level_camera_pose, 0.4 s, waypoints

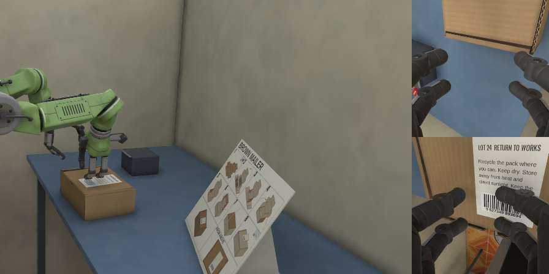R -316 487 1390, -25 89 38, 49 45 -74, 29, tips 18 -22 147, 18 23 147, -18 23 147, -18 -23 147. L -403 450 1487, 42 86 28, -71 51 -48, 65, tips 18 41 146, 18 -41 146, -18 -41 147, -18 41 147. Base. Camera 603, 2 25 97, 100 -9 0
R421622597475589538549545426029t500500500i500500500m500500500r500500500 L399613622542586528429551452065t500500500i500500500m500500500r500500500 B500500500

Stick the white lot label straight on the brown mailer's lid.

R421627597475589538549545426029i500500501m500499500 L399608635540588527427548451066i500499500r500501500
